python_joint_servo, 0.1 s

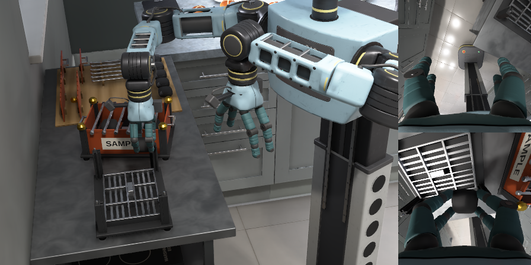R joints 82 53 -82 107 -94 94 0, 462 -214 149, -1 -1 -100, -60 -80 1, 37, tips 19 -26 130, 19 27 131, -19 26 131, -19 -26 131. L joints 111 40 -88 111 -69 98 -16, 397 109 296, 0 0 -100, 0 -100 0, 112, tips 19 66 131, 19 -66 131, -19 -66 131, -19 66 131. Torso joints 791. Base. Camera 1084 951 960, -48 -71 -51, -81 58 -4
right.servo_j([1.429, 0.927, -1.427, 1.861, -1.640, 1.633, -0.003])
right.gripper.move(0.037)
right.move_thumb(0.019, -0.026, 0.130)
right.move_index(0.019, 0.027, 0.131)
right.move_middle(-0.019, 0.026, 0.131)
right.move_ring(-0.019, -0.026, 0.131)
left.servo_j([1.942, 0.690, -1.534, 1.941, -1.204, 1.718, -0.287])
left.gripper.move(0.112)
left.move_thumb(0.019, 0.066, 0.131)
left.move_index(0.019, -0.066, 0.131)
left.move_middle(-0.019, -0.066, 0.131)
left.move_ring(-0.019, 0.066, 0.131)
torso.move(0.791)
base.move(0.000, 0.000, 0.000)

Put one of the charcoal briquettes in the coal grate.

right.servo_j([1.381, 0.749, -1.471, 1.689, -1.716, 1.551, -0.160])
right.gripper.move(0.022)
right.move_thumb(0.019, -0.011, 0.126)
right.move_index(0.019, 0.004, 0.123)
right.move_middle(-0.019, 0.005, 0.123)
right.move_ring(-0.019, -0.004, 0.123)
left.servo_j([1.942, 0.691, -1.533, 1.942, -1.203, 1.718, -0.286])
